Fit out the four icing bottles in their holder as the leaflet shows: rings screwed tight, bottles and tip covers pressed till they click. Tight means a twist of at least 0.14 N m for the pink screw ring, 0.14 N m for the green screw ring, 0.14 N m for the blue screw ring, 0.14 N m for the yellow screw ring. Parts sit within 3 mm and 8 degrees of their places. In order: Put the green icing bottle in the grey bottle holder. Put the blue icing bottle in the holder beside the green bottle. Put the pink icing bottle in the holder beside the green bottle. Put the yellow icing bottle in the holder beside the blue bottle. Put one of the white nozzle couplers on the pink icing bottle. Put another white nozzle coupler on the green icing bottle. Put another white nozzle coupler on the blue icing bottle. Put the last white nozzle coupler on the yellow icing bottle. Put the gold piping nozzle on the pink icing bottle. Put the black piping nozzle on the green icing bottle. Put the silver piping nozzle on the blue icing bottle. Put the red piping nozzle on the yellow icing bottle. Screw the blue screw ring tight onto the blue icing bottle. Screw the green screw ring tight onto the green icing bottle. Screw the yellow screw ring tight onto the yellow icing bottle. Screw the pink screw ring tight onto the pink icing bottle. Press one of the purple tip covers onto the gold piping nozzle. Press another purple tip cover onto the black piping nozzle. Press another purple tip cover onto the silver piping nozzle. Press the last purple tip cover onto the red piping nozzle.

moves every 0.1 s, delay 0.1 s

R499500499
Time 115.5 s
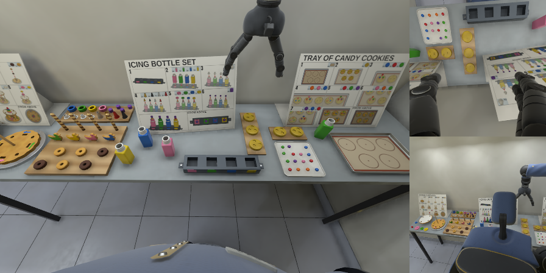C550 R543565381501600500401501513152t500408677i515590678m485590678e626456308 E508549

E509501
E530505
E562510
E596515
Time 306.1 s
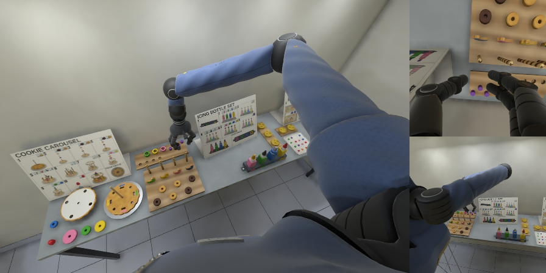C550 R461683386501600499414500449040t500468677i515531678m485530678e566554386 E485550

R440512502501477501500
R440512502501477501500
R440513502501477501500
R441514502501480501500e433507489
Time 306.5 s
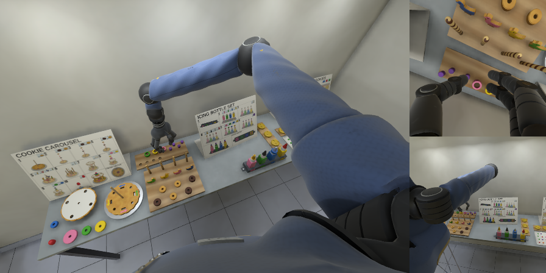C550 R438688387501600499432500426040t500468677i515531678m485530678e540557385 E485550

R442516502501483501500
R445518501501488501500
R453520501501492501500
R469518501
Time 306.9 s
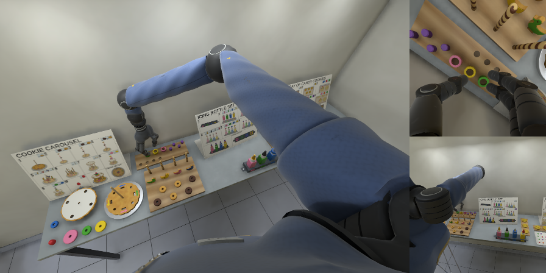C550 R415696387501600499448500414040t500468677i515531678m485530678e515562378 E485550

R487515500
R498509500
hold
hold
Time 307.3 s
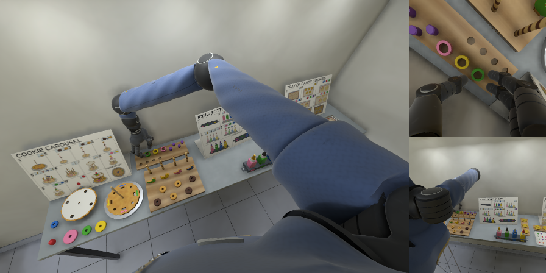C550 R410700387500600500449500414040t500468677i515531678m485530678e511565376 E485550

hold
hold
hold
R503499499
R504499499
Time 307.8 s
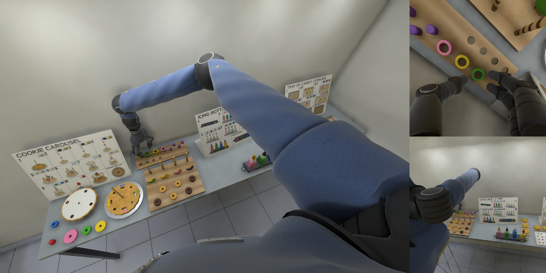C550 R411700387500600500449500414040t500468677i515531678m485530678e511565377 E485550

R504499499
hold
hold
hold
R501504499
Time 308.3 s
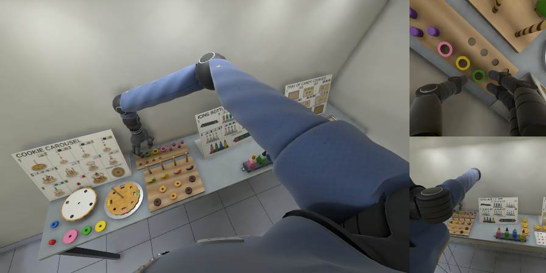C550 R411700387500600500449500414040t500468677i515531678m485530678e512565377 E485550

R500509499
R501512499
R501513499
R502512499
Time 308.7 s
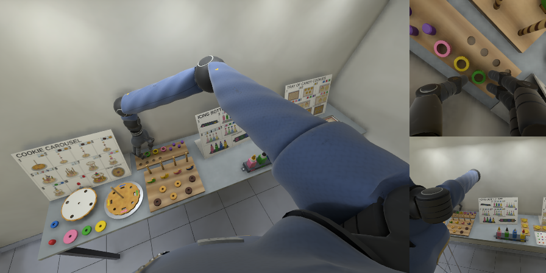C550 R411705388500600500449500414040t500468677i515531678m485530678e511569376 E485550

R501510498t500505500i500495500m500496500
R501505499m500495500
Rt500505500i500495500
Rt500505500i500495500m500495500
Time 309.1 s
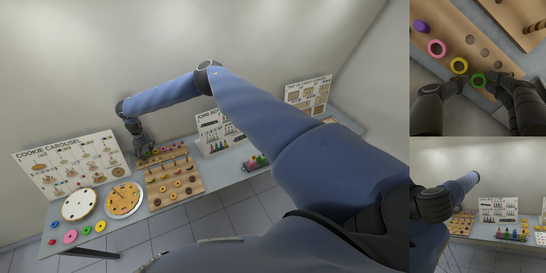C550 R411708387500600500449500414031t500473677i515526678m485526678e510571375 E485550

Rt500505500i500495500m500495500
Rt500505500i500495500m500499500
Rt500501500i500499500
Rt500504498i500498499m500497499
Rt500507497i500495498m500494498
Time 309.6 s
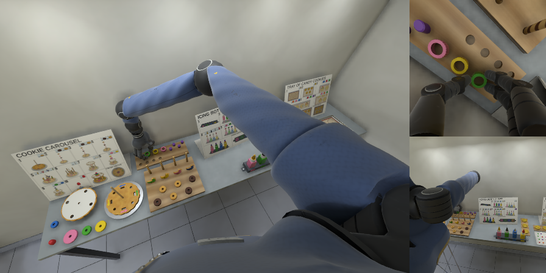C550 R411708387500600500449500414027t500475677i515524679m485525678e510571375 E485550

Ri500495498
Rt500506498
hold
hold
R503490499e494496499
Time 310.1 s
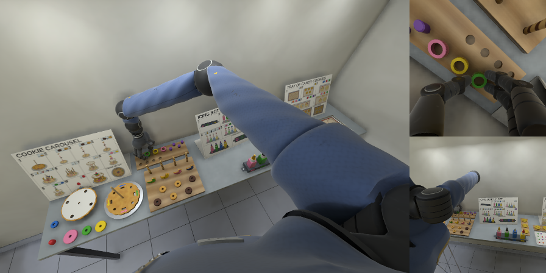C550 R411708387500600500449500414026t500476676i515523678m485525678e510571375 E485550

R507481499
R521472498
R538468496500498500500
R551469496500494500500t500506498
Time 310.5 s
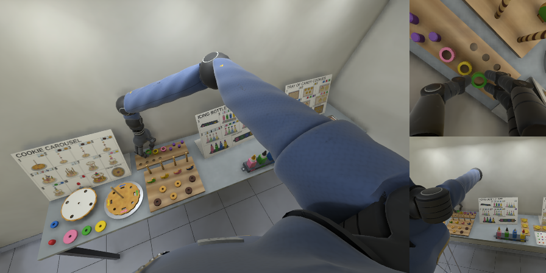C550 R422696387499600501450501413026t500476676i515523678m485525678e520562380 E485550

R556473496499488500500t500507498i500494499m500494499e545476514
R559477495499480499500t500508497i500494498m500493498e547473511
R559479494499474499500e546472508
R561481494499469499500t500508498
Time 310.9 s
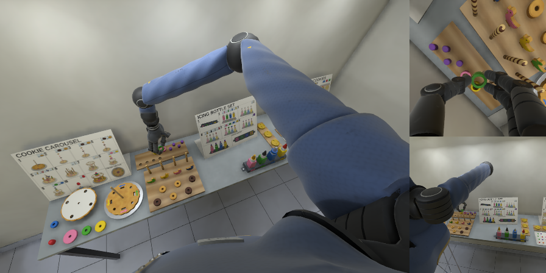C550 R443688385499600501474501403025t500476676i515523678m485524678e542551385 E485550

R561482495499466499500
R562484494499465499500
R562484494499466500500e547474498
R563485495499466500500
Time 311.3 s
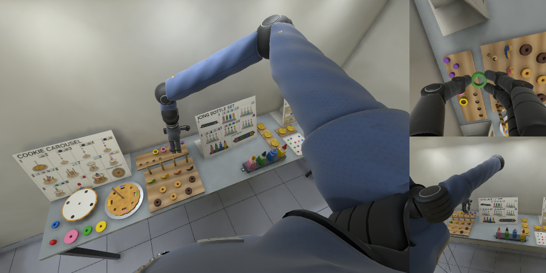C550 R472679383499600501530501404025t500476677i515523678m485524678e565536386 E485550

R562486495499466499500
R561485495500466499500
R562488494500466500500e546480490
R562489494499466500500e549480487
